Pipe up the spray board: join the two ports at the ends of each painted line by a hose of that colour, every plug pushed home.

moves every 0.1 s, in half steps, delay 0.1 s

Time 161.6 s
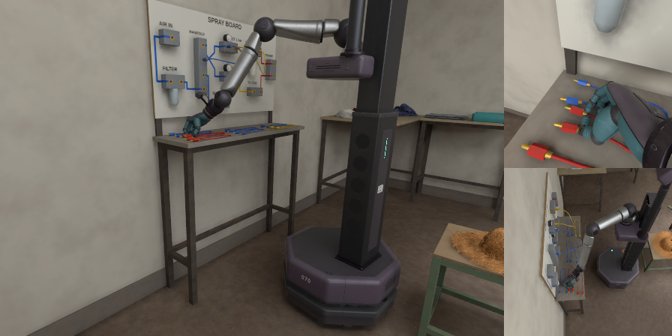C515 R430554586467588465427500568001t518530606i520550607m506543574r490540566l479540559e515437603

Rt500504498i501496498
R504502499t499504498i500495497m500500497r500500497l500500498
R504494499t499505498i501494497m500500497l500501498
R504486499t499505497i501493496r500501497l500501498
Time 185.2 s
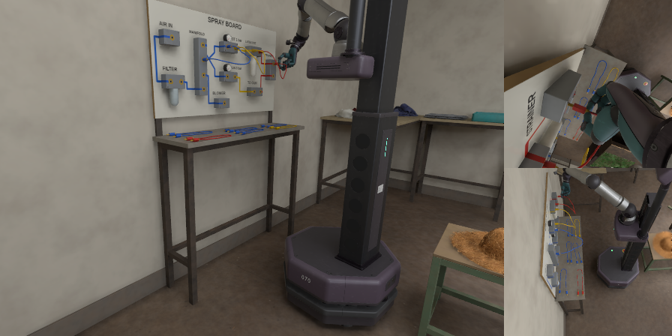C515 R540464723420535451526594523000t517536606i519553607m507545563r490542556l478542551e568395654

hold
hold
hold
R490498501494512494500t503515492i503487491l500500501
R487496505489520487500t503520488i504482487
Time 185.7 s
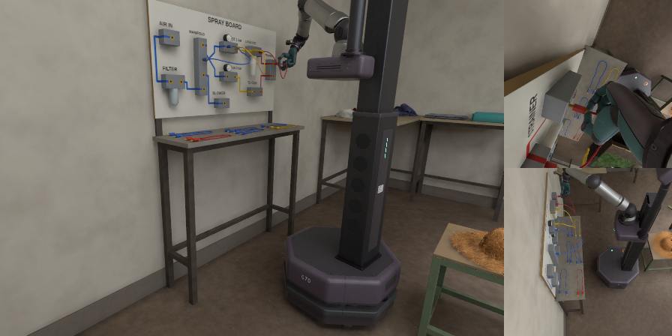C515 R540464724420535452527594523000t517536606i519553607m507545563r490542556l478542551e568396655

R483494506490520489500t503520487
R483494506493512492500r500501500
R477494508t504519488i504481487l501500500
R474494511
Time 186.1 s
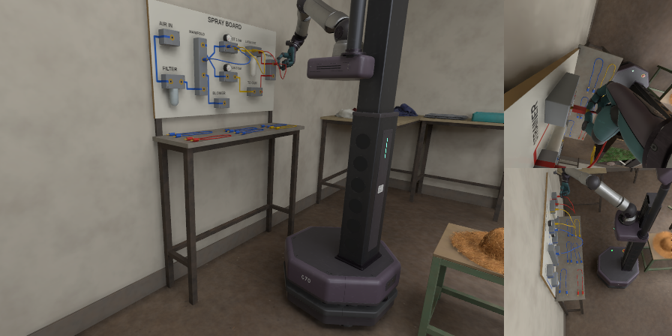C515 R539463724418537457534593515000t516538605i519553607m507545563r490543556l478542551e567396654

R470496512
R469496515
R474496511
hold
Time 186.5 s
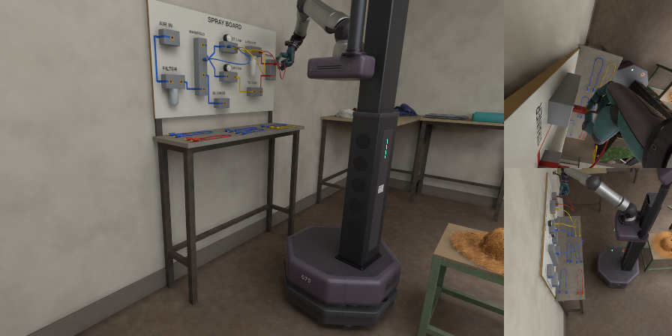C515 R538463725418537458535593514000t516538605i519553607m507545563r490543556l478542551e567397655

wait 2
R487496505503500501500
R498498501t504513492i503487491m500499502r500499502l501499501
R501498497500500500500t502501499i500500498m500500506r500496504l501498505
R501498497t502492501i499510500m499499510r500498508l500499505
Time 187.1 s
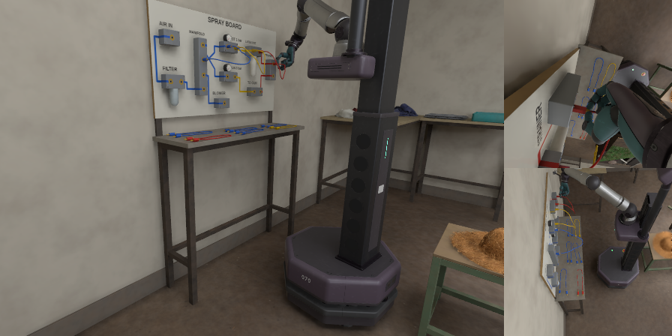C515 R538463725417537458535593514000t516538605i519553607m507545563r490543557l479542552e567397655

R502498499t502490502i499511501r500499507l500499504
R504496501t502490503i498510501
R508492506t502492502i499504500m500500502r500500502l500500502
R519490506t501499500i499500500r500500501l500500502
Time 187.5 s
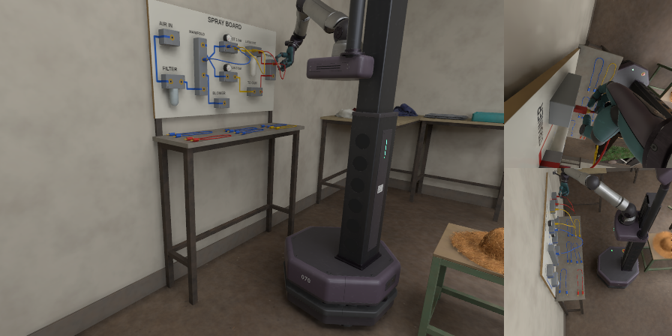C515 R537463725417537458535593514010t517530607i518565608m506544573r490540565l479540557e567396655

R531486510t500502499i500499500
R541484509502500499500i500499500
R544490493508502497500l500499501
R545498470514506493500e484454459
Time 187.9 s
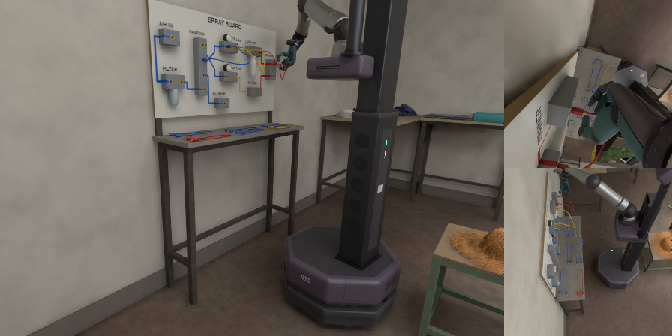C515 R541462727417537458535593514010t518529606i517565608m506544574r490540566l478540559e569397656

R545508440525510487500e463426422
R547518414534512482500
R547530391539510478500
R548540374538506476500
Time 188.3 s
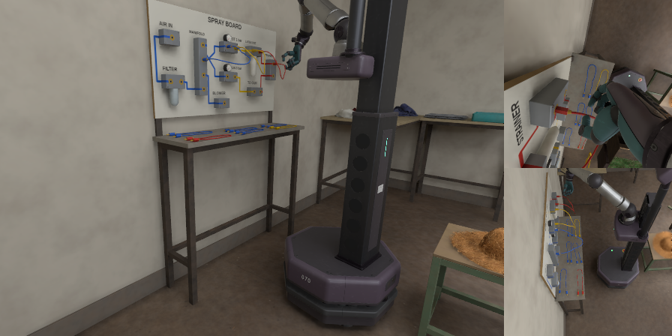C515 R548463721418546466540589522010t518530606i517565608m506544574r490540566l478539560e565387646

R542550363535502473500
R534556359531498474500e487430371
R523564359529494473500
R514568362527490474500
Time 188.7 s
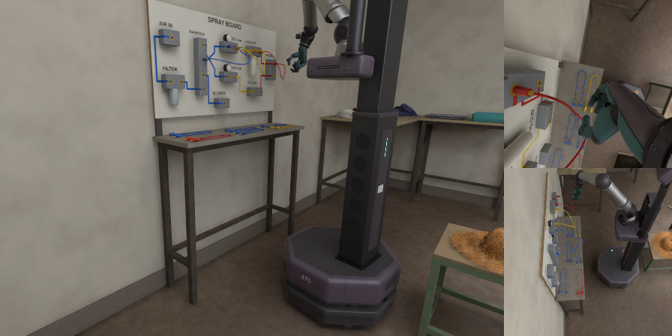C515 R555470702424561479551577538010t518530606i517565608m506544574r490540566l478539560e562373625

R502572364525488474500
R491574368524484477500
R479578372522480478500
R469580378520478478500
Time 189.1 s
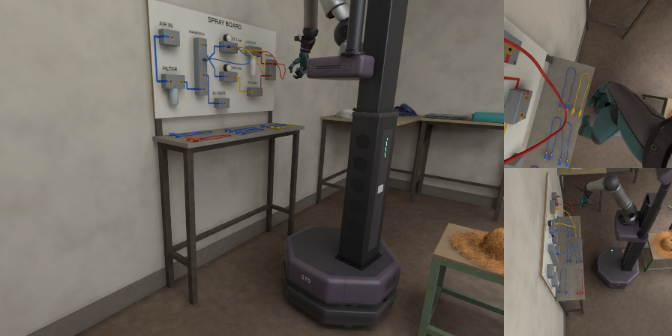C515 R556482681433573485558563552010t518530606i517565608m506544574r490540566l478539560e563366610

R460582383518476479500
R454578391516474480500
R456568409513476483500
R461554429511480488500e489508510
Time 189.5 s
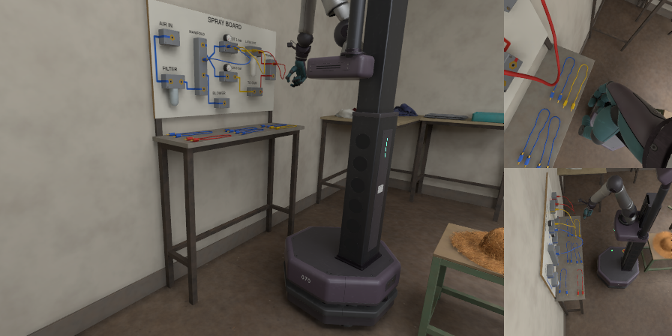C515 R550495663444581485557551565010t518530606i517565608m506544574r490540566l478539560e562365603

R464544445508482491500e500506525
R469540452506484492500e520504552
R458546447505480490500e521510573
R440556436507474489500e494526574
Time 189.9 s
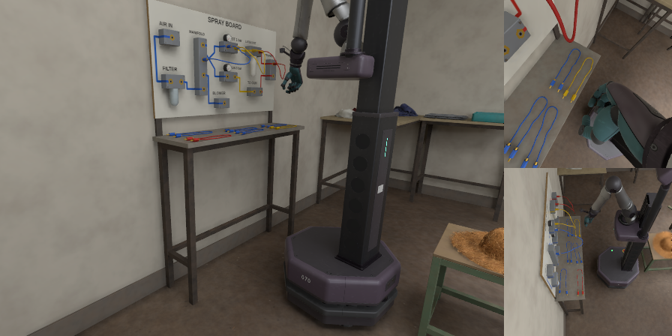C515 R544503653451586484552543573010t518530606i517565608m506544574r490540566l478539560e562366607

R418564429509468490500e456544555
R403570421509462490500
R393570423508460493500
R390570426508458493500
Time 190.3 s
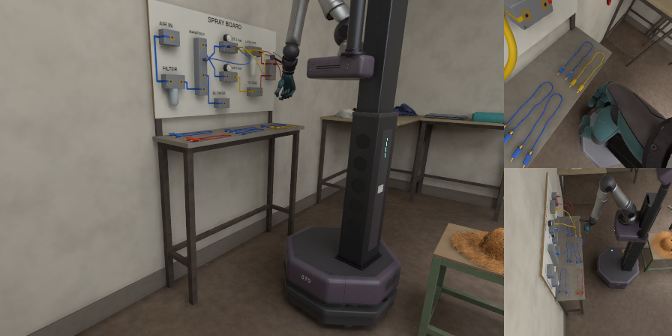C515 R535512644458589481545538581010t518530606i517565608m506544574r490540566l478539560e558371616

R410556442507466496500
R445534462
R476516481502490499500
hold
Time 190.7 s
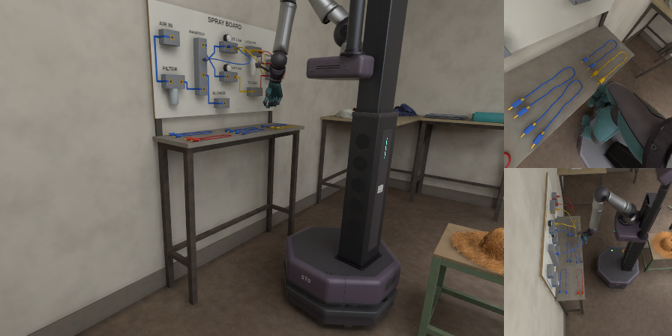C515 R518523632467592477527532591010t518530606i517565608m506544574r490540566l478539560e544380614

hold
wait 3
R503498501
R503498503
hold
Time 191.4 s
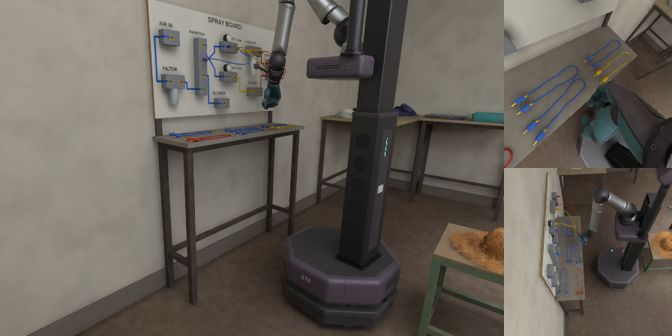C515 R517523631467592477526532591010t518530606i517565608m506544574r490540566l478539560e544381614

hold
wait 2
R500500500
R487502498500494500500
R464508493501486502500
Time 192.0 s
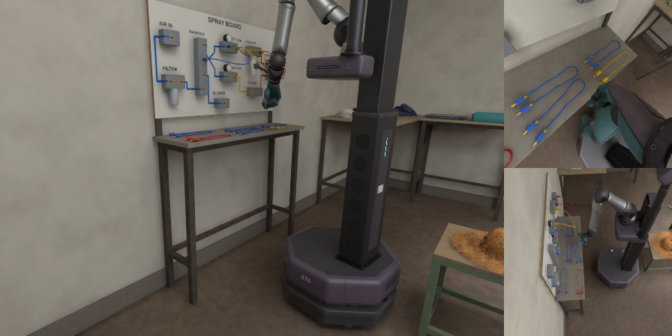C515 R517523632467592477526532591010t518530606i517565608m506544574r490540566l478539560e544381614

R434516487501476504500e478524503
R401524477504468505500e466538505
R372532466504458507500e457550504
R347538453505450509500e448562501
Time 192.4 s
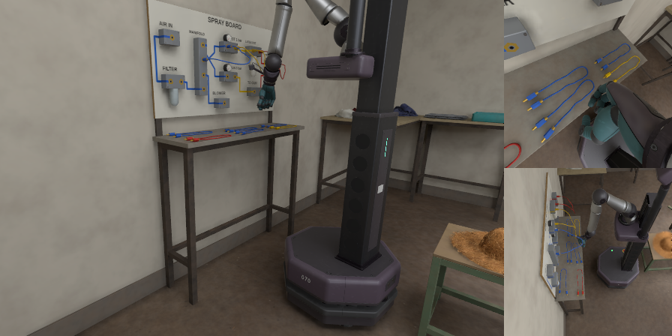C515 R509525630468591474516532593010t518530606i517565608m506544574r490540566l478539560e541384614

R329542438508442512500e442574499
R316544426509438514500e439584495
R307544412512436515500e439594494
R308542403512438517500e441600489
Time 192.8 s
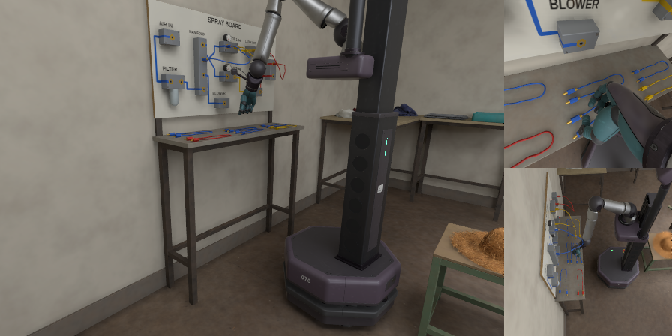C515 R484532621472591469487529595010t518530606i517565608m506544574r490540566l478539560e532394613

R313540399515440518500e444606485
R325538397515444520500e449608481
R340534403515450520500e455608480
R358530411515456518500e461606479
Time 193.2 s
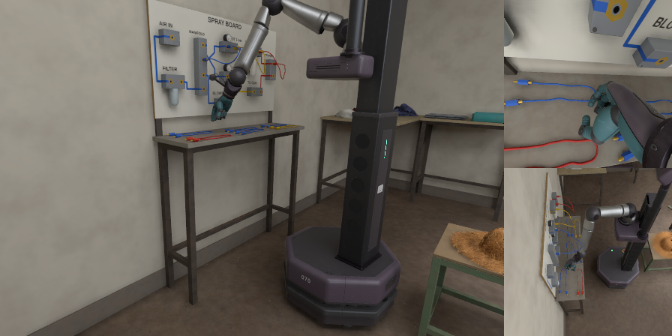C515 R454539606476591467454520587010t518530606i517565608m506544574r490540566l478539560e523410611

R378526421517462518500e469598479
R398522436516468516500e476590479
R419518450515476514500e483578482
R438514462512482511500e488564485
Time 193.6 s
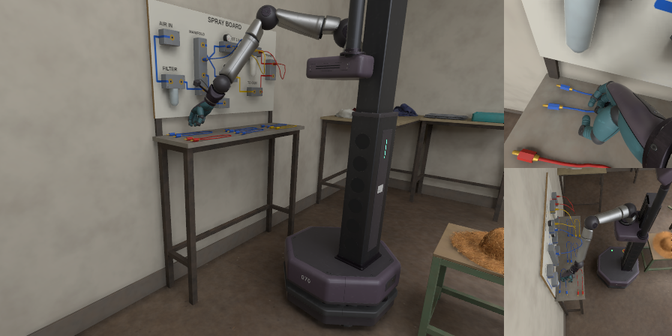C515 R433544593475592469435508575010t518530606i517565608m506544574r490540566l478539560e518425607

R457508474509488508500
R474504486
R487502492503496503500
hold
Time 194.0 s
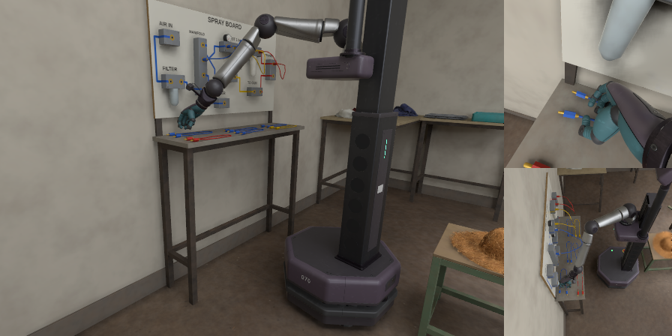C515 R425546588474592471429501570010t518530606i517565608m506544574r490540566l478539560e516433605

hold
R503498501
hold
hold
hold
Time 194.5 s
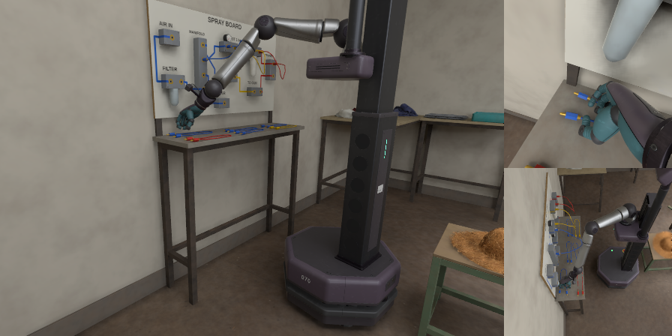C515 R424546588473592472428500569010t518530606i517565608m506544574r490540566l478539560e516434605

R504506494500490500500
R502514489501482502500
R503520484501474502500
R500522483499474503500
R502524487498480501500
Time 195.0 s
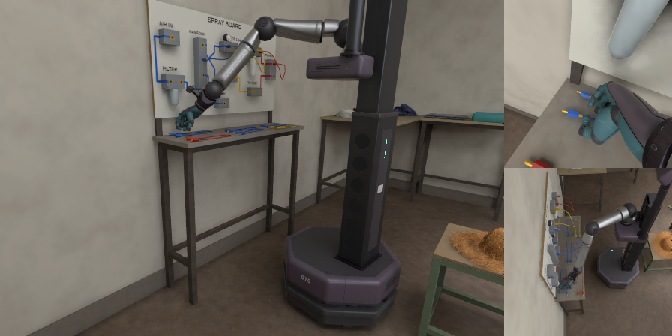C515 R424548586475592470423500564010t518530606i517565608m506544574r490540566l478539560e516436605

R501526491
R503528497500494500500
R502526499
R504518499
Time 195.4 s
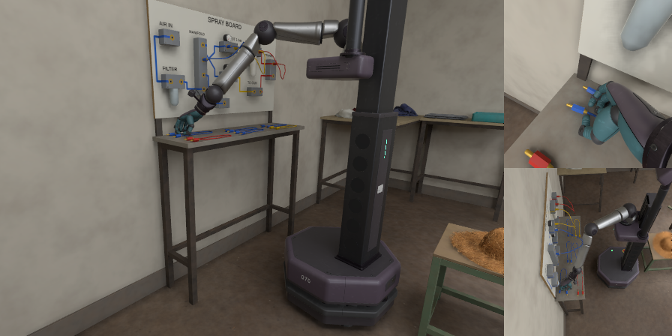C515 R424552585478592468418500557010t518530606i517565608m506544574r490540566l478539560e516440606

R504510499
hold
Ri500499500
hold
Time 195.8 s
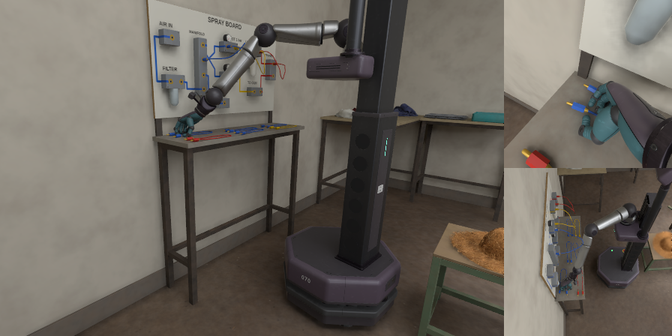C515 R423554585478592468417500556010t518529606i518565607m506544574r490540566l478539560e516442606

hold
Rt500504501i501495501
hold
Rt499504500i500495500
Rt499503500i500495500
Ri500495500
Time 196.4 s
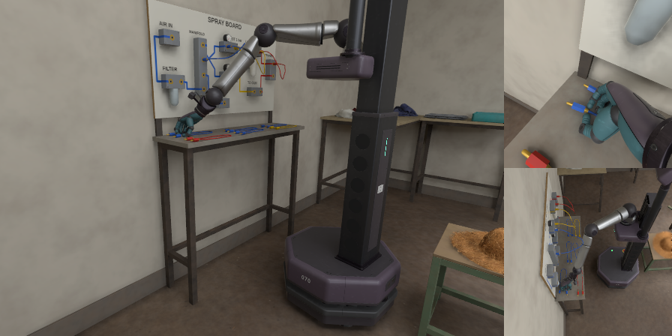C515 R423554585478592468417500556004t518533606i518560608m506544574r490540566l478539560e516442605

Rt499498500i500495500
Rt499496500i500495500
Ri500495500
Rt500498501i500498500
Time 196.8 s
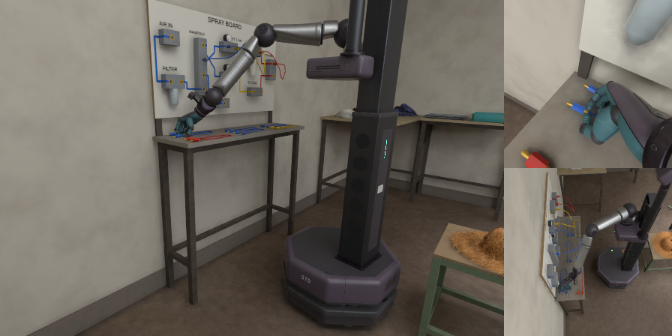C515 R423554585477592468417499556001t518532605i519554607m506544574r490540566l478539560e516442605

Rt500503500i500499499m500500499l501500499
Rt500507498i501496497m500500497r500500497l501500497
Rt501509497i502493496
R504498499t500508497i501492496m500500497r500500497l501500497
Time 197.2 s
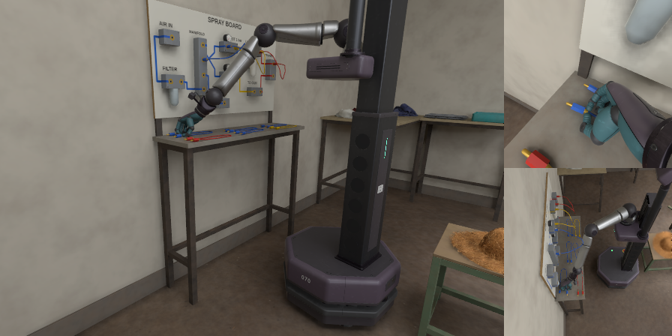C515 R424555585478592468417500556000t518535605i519553606m506544572r490540564l479539558e516442605

R504492499t501508497m500500497r500500497l501501497
R502482499i501492496m500500497
R504472499i501493497m500500497r500500497l500500498
R503460501t500505499i501495498m500500497r500500497l500500498
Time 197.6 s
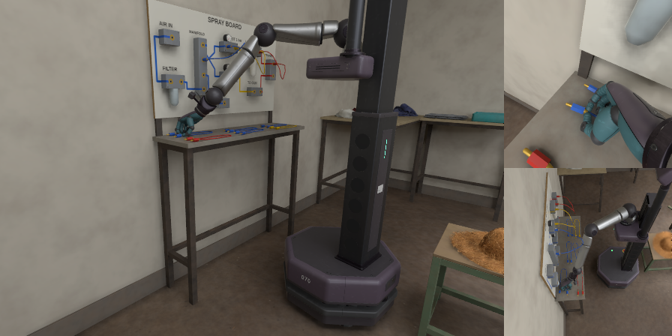C515 R424554584478592468417500556000t518536605i519552607m506544568r491540561l479540554e516441605

R504456501t500504499i501496498m500500497l500500498
R503460501m500500497r499501498l500501498
Rm500501498l500501499
Rr499502499l500501500
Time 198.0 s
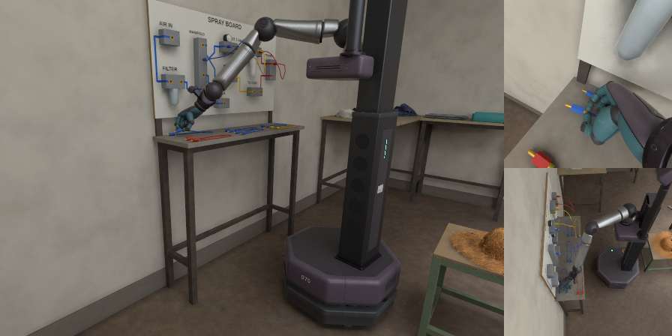C515 R424548585478592468417500556000t518535606i519552608m506544565r490541558l479540552e516436606

R504494499
R504496499
hold
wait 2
R511488494494506500500
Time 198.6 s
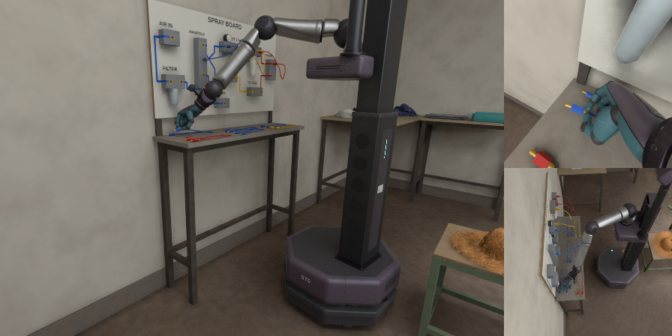C515 R424547585478592468417500556000t518535606i519552608m506545564r490542557l478541552e516434606

R519478487489512498500
R534466476480522496500
R545458465473530495500e512460528
R555450458466536495500e515452531
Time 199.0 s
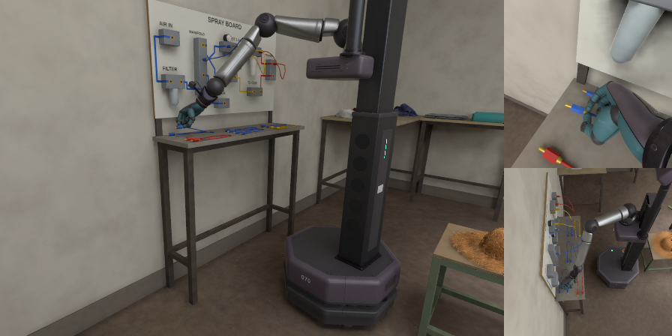C515 R426543582476590463422505562000t518535606i519552608m506545564r490542557l478541552e517432607

R558438455465538495500e518448534
R557428457465538495500
R554420460464538493500m500500501r500500501
R546412467464538493500m500500502l500500501
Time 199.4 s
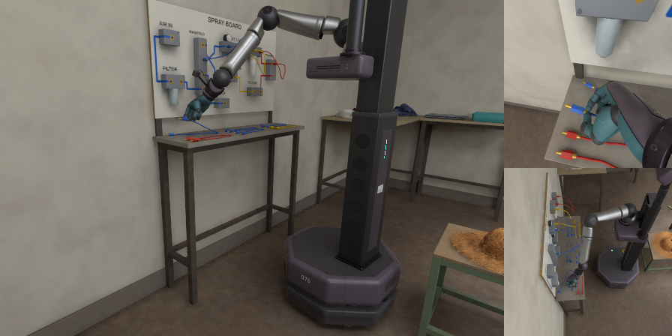C515 R433536576471584454434518573000t518535606i519552608m506545564r490542557l478541552e519423612

R538408470464538493500m500499502r500500502
R532404476464538493500t501505498i501495497l500500501
R527400480464538493500t501506498i501494497
R523398486464538493500t501506497m500501499r500501499l501500499
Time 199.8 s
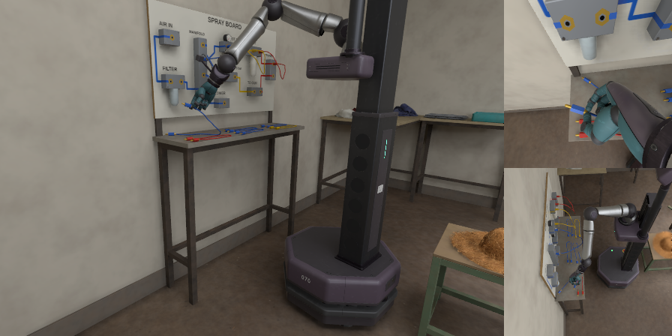C515 R439521571463575445451535580000t518535606i520552608m506544566r490542559l478541553e524413616

R518396490464538493500m500501498r500501498
R511396494464538493500t500505498m500501498r500501497l500501498
R508396497465538495500m500500498
R503396501465538495500i500495497
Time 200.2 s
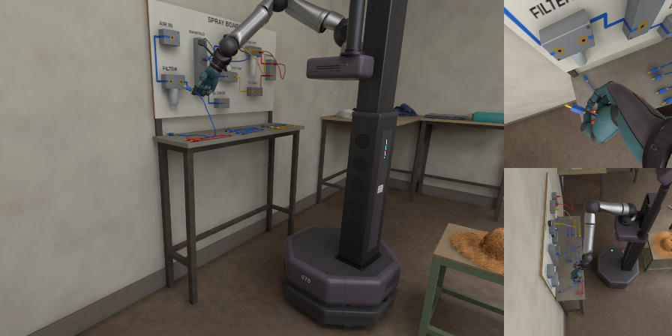C515 R441505569453565440470552580000t518535606i520552608m506545564r490543557l479541552e530403620

R499396504465538495500
R496396506464538493500
R492396509464538493500
R489396512464538493500
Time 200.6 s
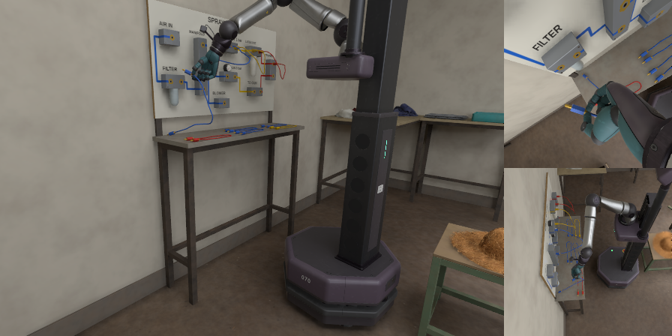C515 R440487569441554440490569572000t517535606i519552608m506545563r490543556l478542551e536396624

R486396515465538495500
R482398517465538495500
R479400520465538495500
R474402524464538493500
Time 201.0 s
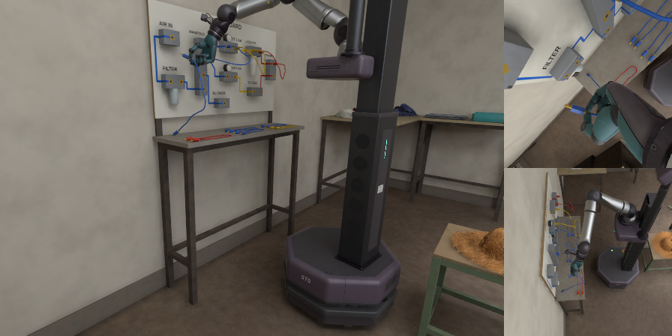C515 R437470572430545444506582557000t517535606i519552608m506545563r490543556l478542551e541392628

R471406527464538493500
R469414527465536495500
R469424527467534497500
R473440526472530497500
